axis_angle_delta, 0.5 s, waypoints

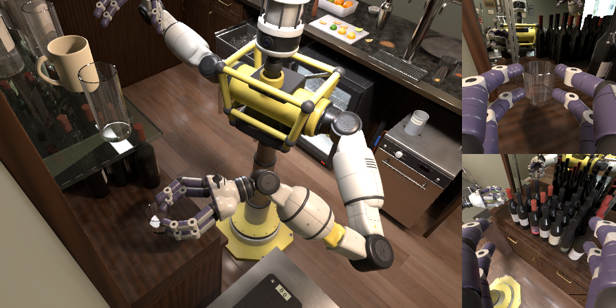R 362 -500 435, 79 36 -50, 41 -91 -1, 202, tips 29 -117 235, 29 116 235, -29 116 235, -29 -116 235. L 797 68 145, 82 -57 -11, -57 -82 0, 65, tips 29 45 234, 29 -45 235, -29 -43 234, -29 43 234. Camera 1142 536 1059, -55 -37 -75, -59 81 3

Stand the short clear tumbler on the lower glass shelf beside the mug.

right position: 0.0 0.0 0.0; rotation: 0.66 -0.48 0.58 0.2
left position: -3.9 -1.1 19.8; rotation: 0.02 0.00 1.00 12.0; gripper: 5.0; thumb: 0.0 -1.1 -0.3; index: 0.0 1.6 -0.4; middle: 0.0 1.5 -0.3; ring: 0.0 -1.4 -0.3
